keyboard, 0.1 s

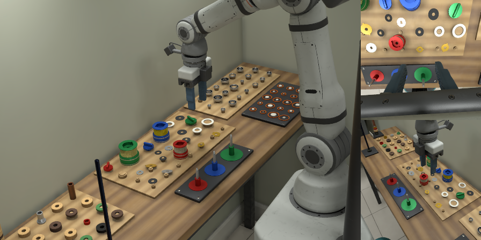R -8 828 1538, 0 100 0, 53 -1 85, 51. Camera 994, -3 50 87, 100 7 0

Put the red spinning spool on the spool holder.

> a13 f17 s10
